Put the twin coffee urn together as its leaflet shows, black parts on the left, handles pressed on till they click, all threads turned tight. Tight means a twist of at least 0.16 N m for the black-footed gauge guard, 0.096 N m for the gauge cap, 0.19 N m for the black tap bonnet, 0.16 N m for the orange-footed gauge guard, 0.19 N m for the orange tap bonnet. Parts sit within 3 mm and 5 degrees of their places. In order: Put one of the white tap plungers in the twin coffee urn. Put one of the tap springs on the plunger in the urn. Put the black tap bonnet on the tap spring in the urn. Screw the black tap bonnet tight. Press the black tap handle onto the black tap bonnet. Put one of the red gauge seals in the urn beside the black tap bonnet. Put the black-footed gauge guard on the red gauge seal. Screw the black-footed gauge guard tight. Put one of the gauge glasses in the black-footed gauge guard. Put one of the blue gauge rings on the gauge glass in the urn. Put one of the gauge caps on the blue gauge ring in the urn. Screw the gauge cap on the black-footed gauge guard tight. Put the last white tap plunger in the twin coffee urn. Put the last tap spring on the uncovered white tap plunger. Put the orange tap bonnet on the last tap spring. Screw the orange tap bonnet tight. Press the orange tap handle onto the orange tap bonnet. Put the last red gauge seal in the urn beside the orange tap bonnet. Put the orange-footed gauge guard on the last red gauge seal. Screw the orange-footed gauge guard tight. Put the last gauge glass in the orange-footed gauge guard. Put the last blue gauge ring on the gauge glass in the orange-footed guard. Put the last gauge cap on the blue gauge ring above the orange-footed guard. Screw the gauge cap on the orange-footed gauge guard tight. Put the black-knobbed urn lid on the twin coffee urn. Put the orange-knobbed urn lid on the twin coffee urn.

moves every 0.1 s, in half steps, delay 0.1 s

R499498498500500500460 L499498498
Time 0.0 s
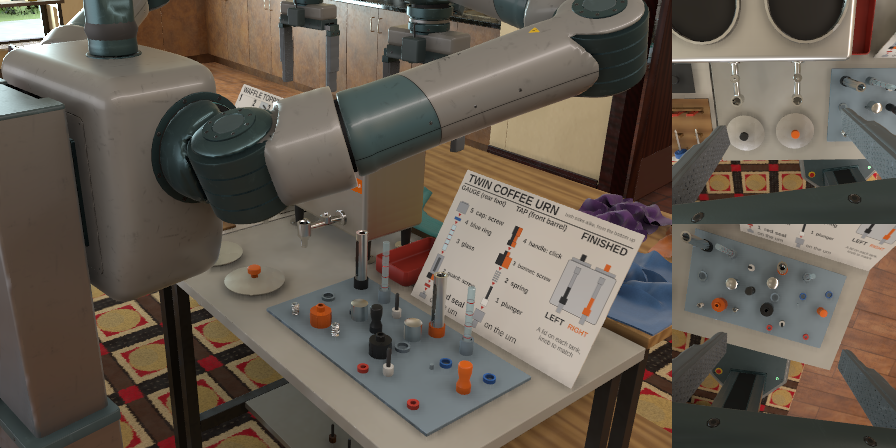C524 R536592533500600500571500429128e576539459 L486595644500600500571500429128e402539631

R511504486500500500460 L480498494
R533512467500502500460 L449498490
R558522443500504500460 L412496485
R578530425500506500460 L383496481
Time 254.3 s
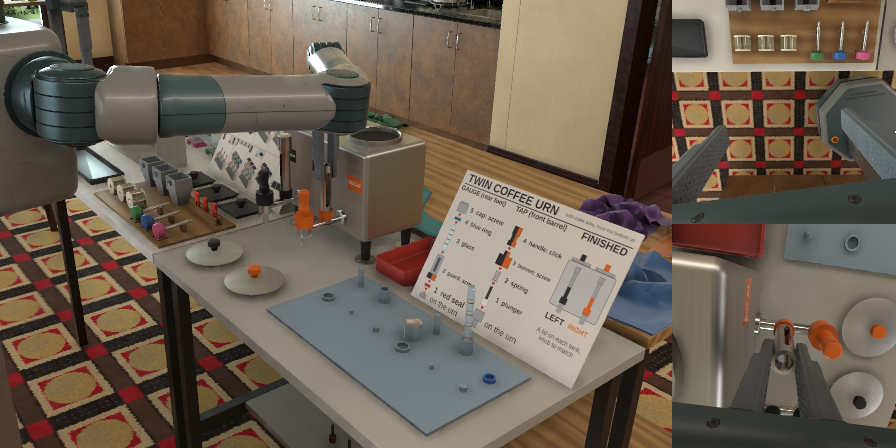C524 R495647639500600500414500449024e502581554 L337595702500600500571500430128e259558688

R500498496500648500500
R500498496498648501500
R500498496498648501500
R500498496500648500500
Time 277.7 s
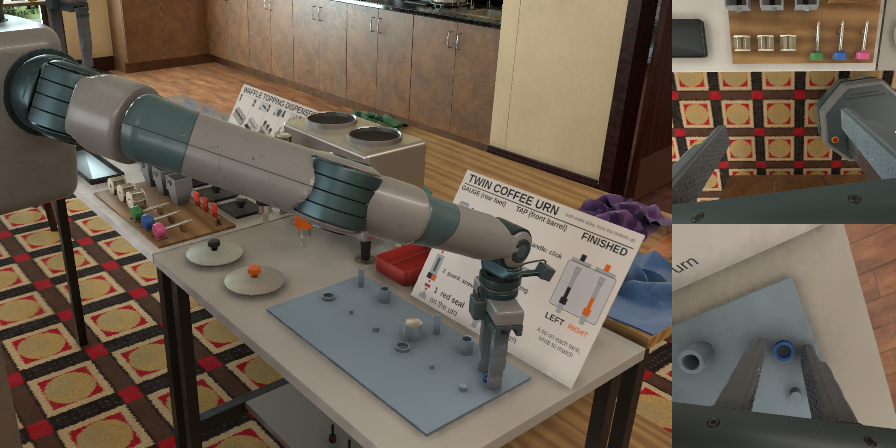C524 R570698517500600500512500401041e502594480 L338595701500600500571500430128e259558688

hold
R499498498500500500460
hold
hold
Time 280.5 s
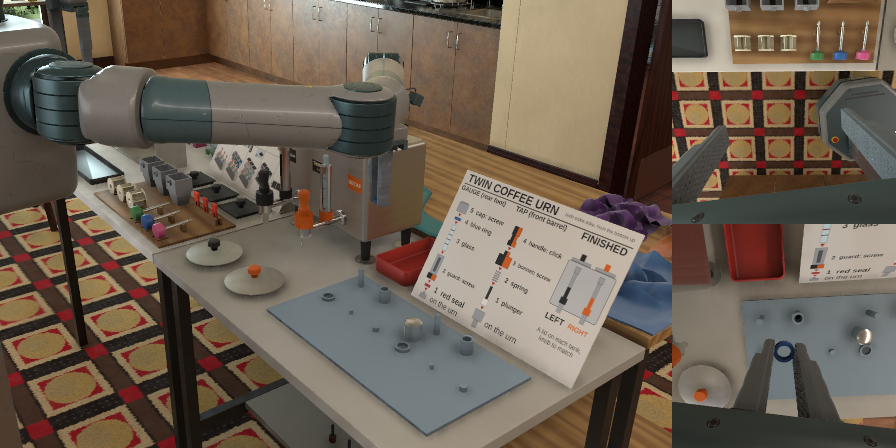C524 R522643596500600500544500410022e510576509 L338595702500600500571500430128e259558688

R431446608501488502500
R431446608503488501500
R431448608502488499500
R430450611502490499500
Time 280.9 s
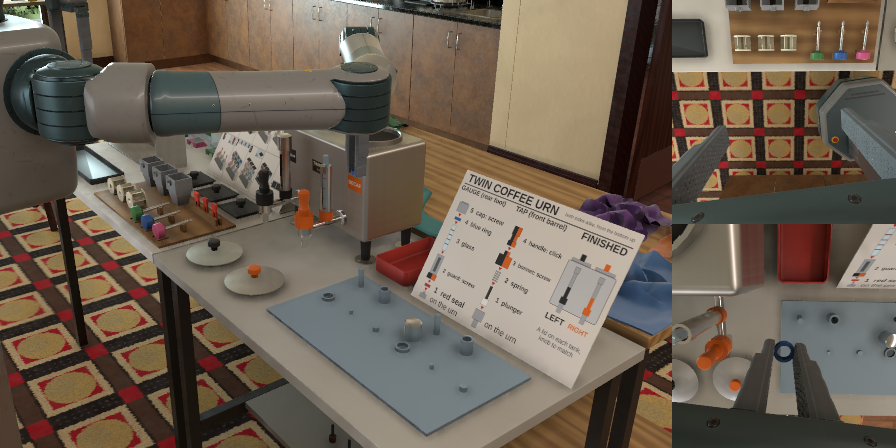C524 R509633617500600500551500414022e508572531 L338595702500600500571500430128e259558688

R428456612500488500500
R433472603500486500500
R445496587502484499500
R461510559502486499500
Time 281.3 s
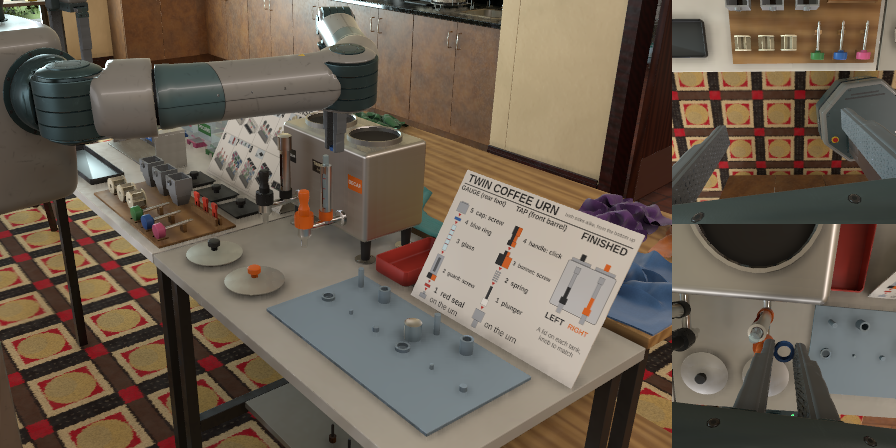C524 R499628633500600500557500418022e505569546 L337595702500600500571500430128e259558688

R479512531
R492506510
hold
hold
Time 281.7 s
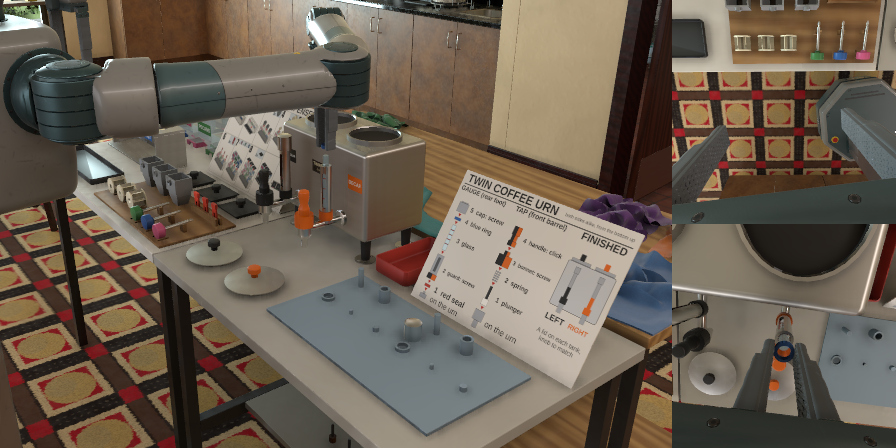C524 R495630639500600500561500420022e502570554 L338595702500600500571500430128e259558688

hold
hold
hold
R502498495
hold
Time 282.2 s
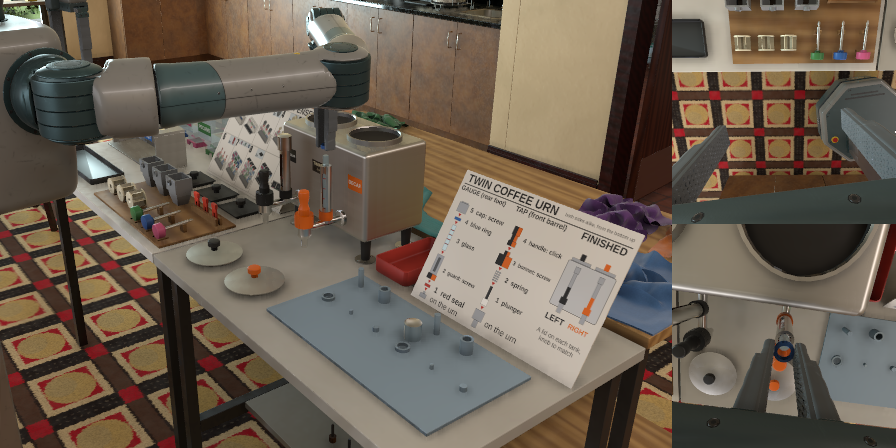C524 R495630639500600500561500420022e502570554 L337595702500600500571500430128e259558688

hold
R500498496
hold
hold
R498508496
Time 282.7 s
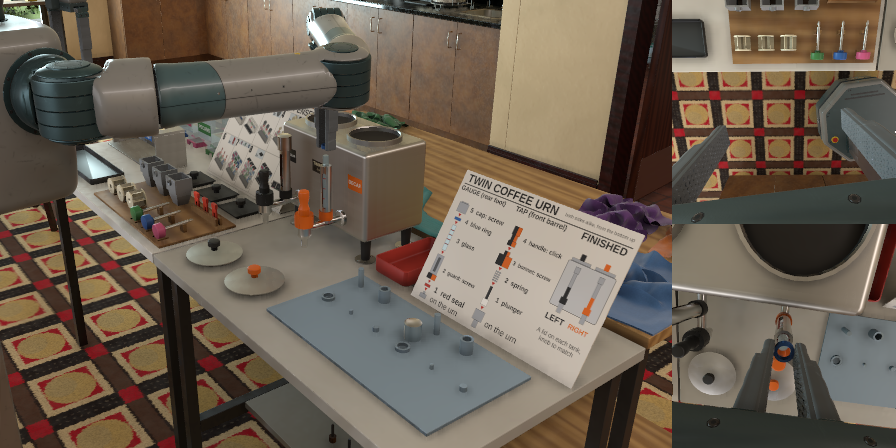C524 R495630639500600500561500420022e502570554 L337595702500600500571500430128e259558688

R498518495
R498526495
R498528496
R499534498
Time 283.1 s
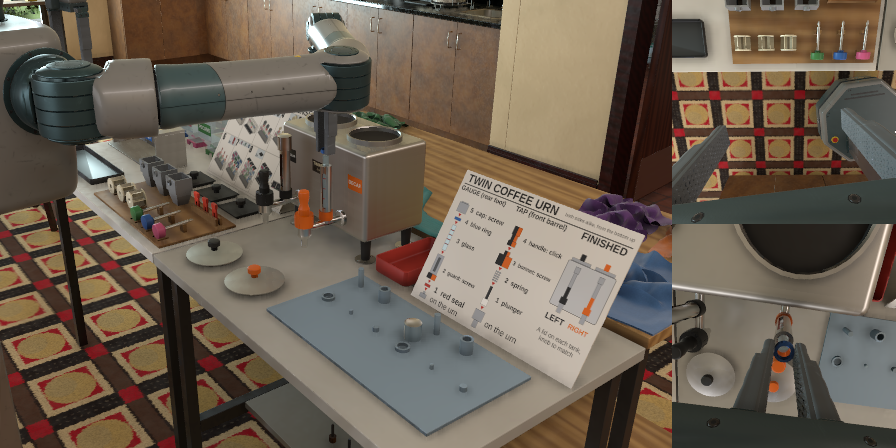C524 R495633639500600500561500420022e502571554 L337595702500600500571500430128e259558688

R499536498
R501532497
R500524496
R500514496
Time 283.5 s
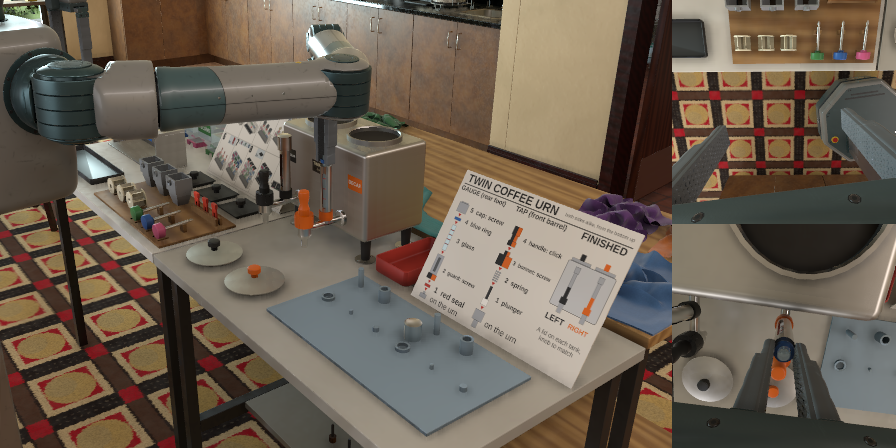C524 R495638639500600500561500420022e502574554 L337595702500600500571500430128e259558688

hold
hold
hold
R499500498500500500513
hold
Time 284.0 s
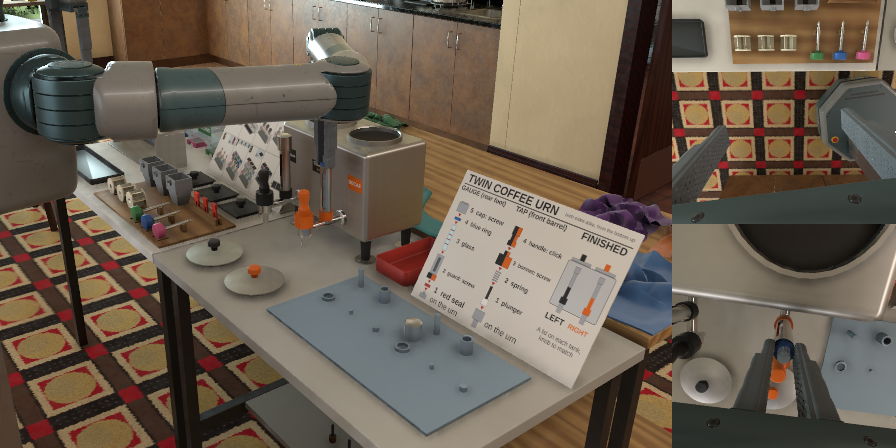C524 R495640639500600500561500420022e502575553 L337595702500600500571500430128e259558688

hold
hold
R500480496e498484505 Le503500503
R500450496
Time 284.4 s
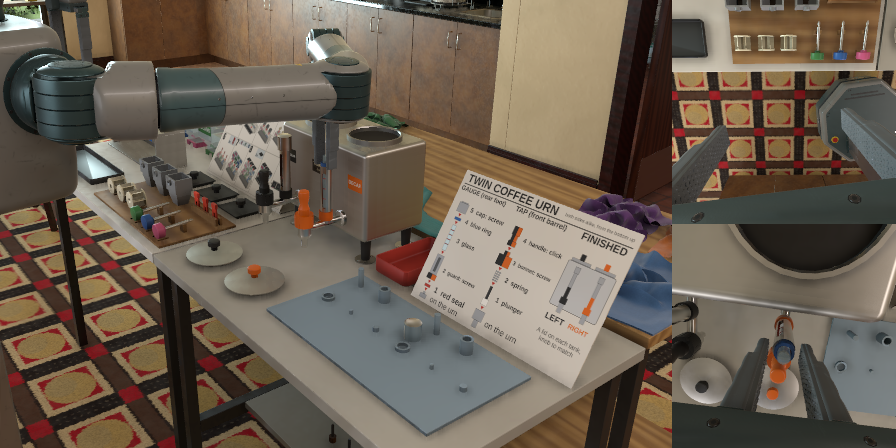C524 R495640639500600500561500420035e502575553 L338595702500600500571500430128e259558688

R503416492500500500518
R507394481
R519412459
R533462428
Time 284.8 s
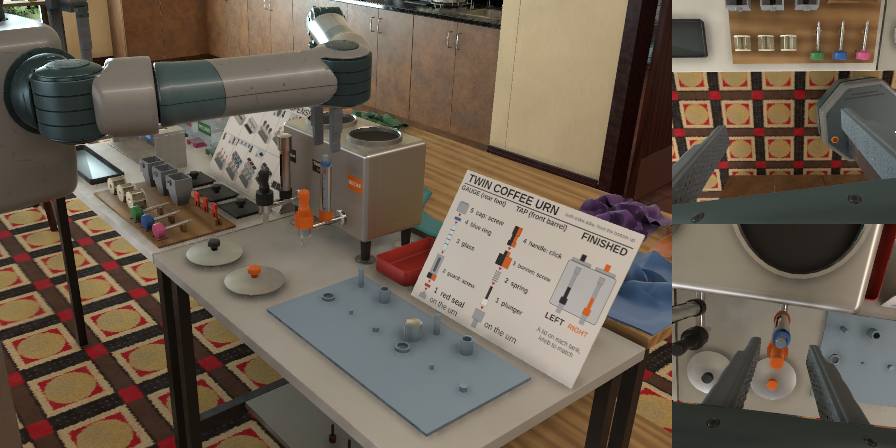C524 R496625637500600500561500420053e503567551 L337595702500600500571500430128e259558688

R546520404
R554554392
R555570389
R553574390
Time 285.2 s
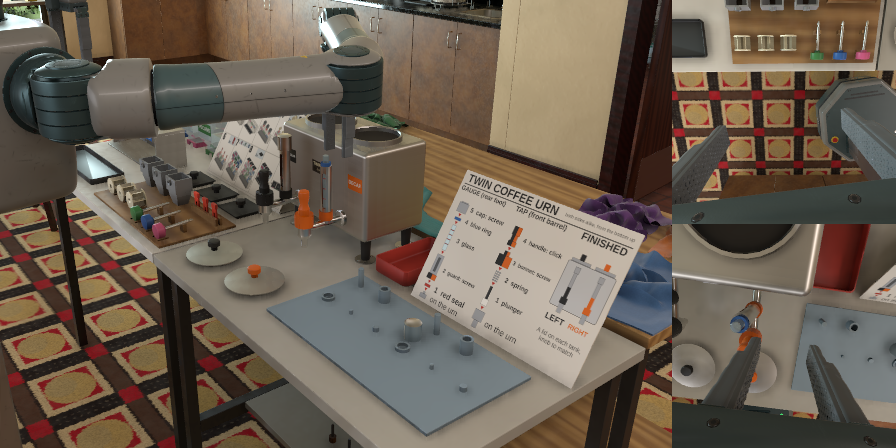C524 R503629623500600500561500420053e507569540 L338595702500600500571500430128e259558688

R550576392
R550576392
R551578391
R553576390
